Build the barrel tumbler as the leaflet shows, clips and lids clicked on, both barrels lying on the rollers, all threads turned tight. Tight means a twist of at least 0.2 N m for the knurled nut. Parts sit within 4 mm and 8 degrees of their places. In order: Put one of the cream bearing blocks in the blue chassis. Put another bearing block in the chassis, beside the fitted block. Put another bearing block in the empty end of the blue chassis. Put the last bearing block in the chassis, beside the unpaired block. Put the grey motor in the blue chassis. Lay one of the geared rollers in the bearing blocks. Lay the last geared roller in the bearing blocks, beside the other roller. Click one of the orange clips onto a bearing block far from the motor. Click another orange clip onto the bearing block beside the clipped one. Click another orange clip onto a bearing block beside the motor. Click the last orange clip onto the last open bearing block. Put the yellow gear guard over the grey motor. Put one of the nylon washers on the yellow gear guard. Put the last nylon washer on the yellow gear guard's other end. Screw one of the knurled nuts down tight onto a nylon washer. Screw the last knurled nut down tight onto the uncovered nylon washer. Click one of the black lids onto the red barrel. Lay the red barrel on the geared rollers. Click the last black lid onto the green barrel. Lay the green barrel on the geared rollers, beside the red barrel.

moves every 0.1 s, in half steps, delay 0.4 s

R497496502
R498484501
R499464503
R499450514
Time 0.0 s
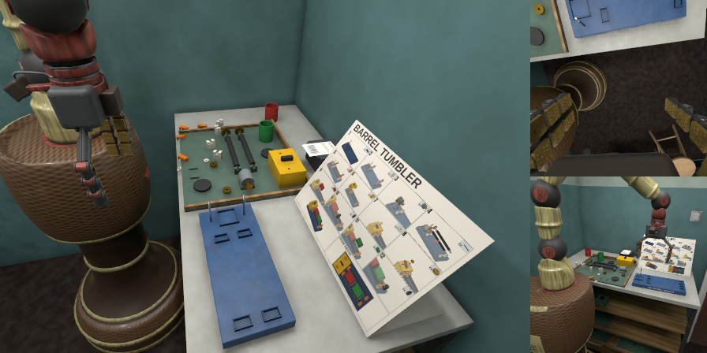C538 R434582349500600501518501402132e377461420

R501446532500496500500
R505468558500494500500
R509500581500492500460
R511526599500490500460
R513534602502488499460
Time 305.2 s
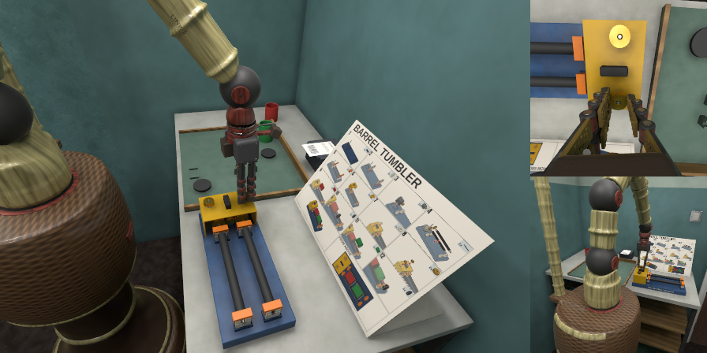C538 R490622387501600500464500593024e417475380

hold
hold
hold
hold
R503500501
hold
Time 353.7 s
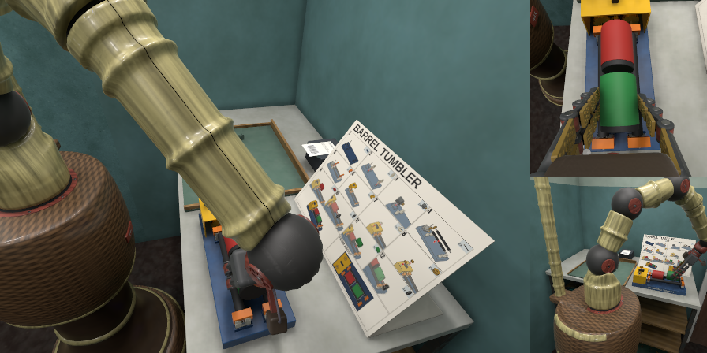C538 R496624330485587547595500531058e435499338

R497500502500500500500
hold
R497500502500500500510
R497500502500500500509
hold
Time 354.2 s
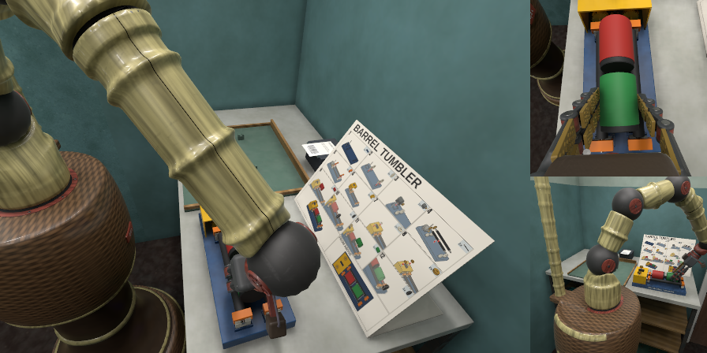C538 R496626330485587547595500530058e436500337

hold
R497498502
hold
hold
hold
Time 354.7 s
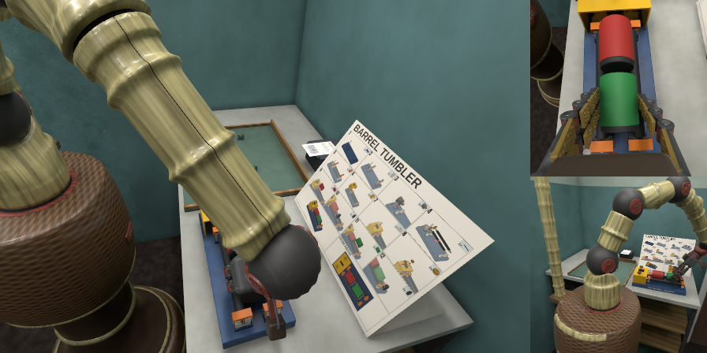C538 R496626330485586548595500530061e436500337

hold
hold
R498496504
R497496507
hold
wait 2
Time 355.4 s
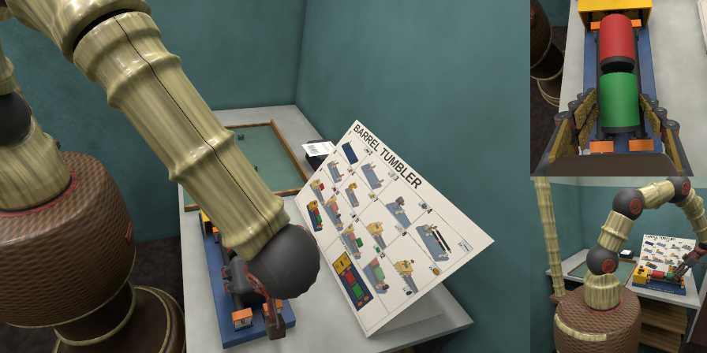C538 R496627330485586548595500530067e436500337

R497478502
R497454502499500498540
R495426503499500498540
R490410503500500500540
R481400507500500500540
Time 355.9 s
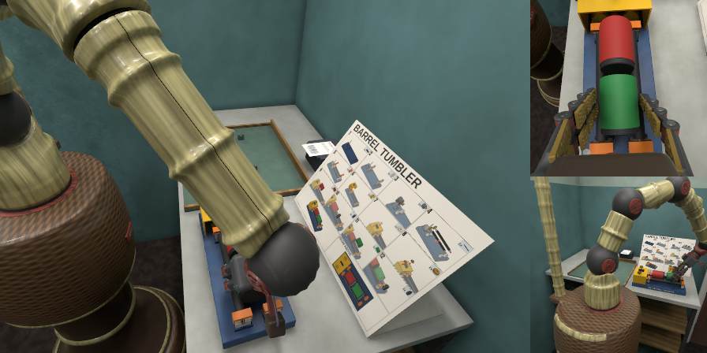C538 R496626330485586548595500530067e435499338

R470400511500500500540
R463406513501500502540
R463416513501498502540
R473436509501498502536
R481454507
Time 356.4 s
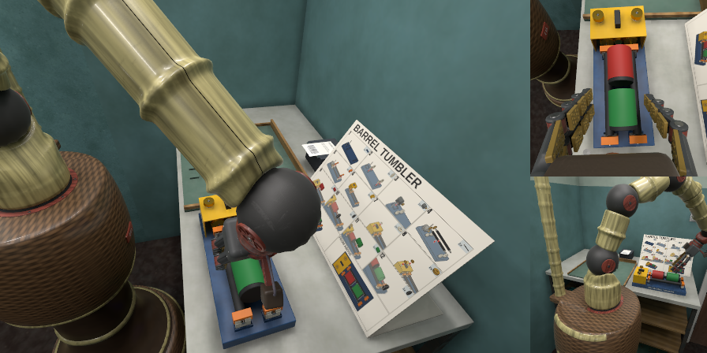C538 R493603332486587547596499530088e425486343

R489476505
hold
hold
hold
hold
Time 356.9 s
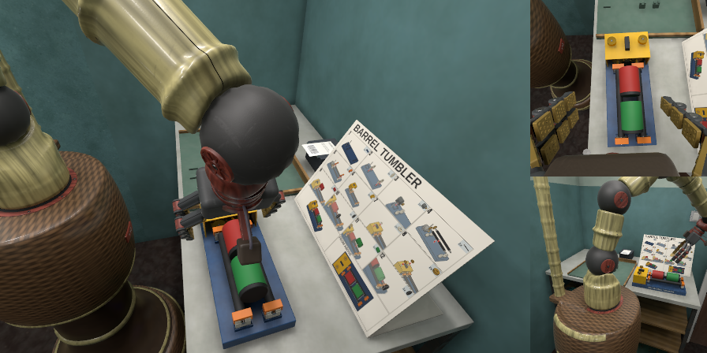C538 R487589334486587547595499530127e417479347

hold
hold
hold
hold
hold
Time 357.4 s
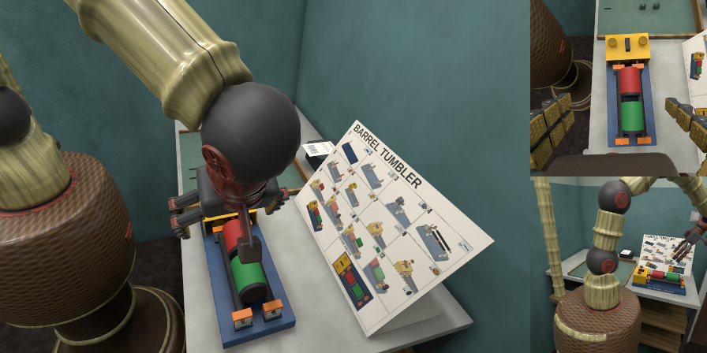C538 R487589334485587548595500530132e417479347

hold
hold
hold
hold
hold
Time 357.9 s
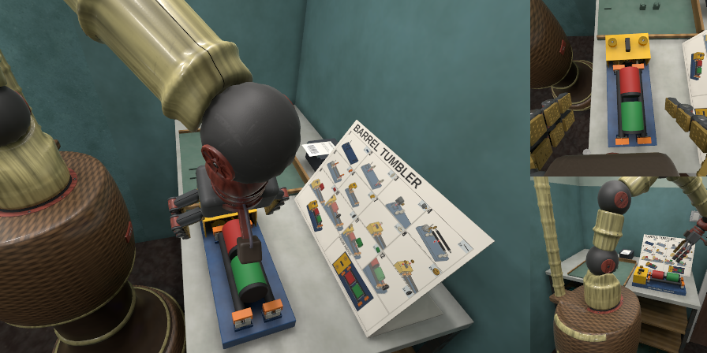C538 R487589334485587548595500530132e417479347

done
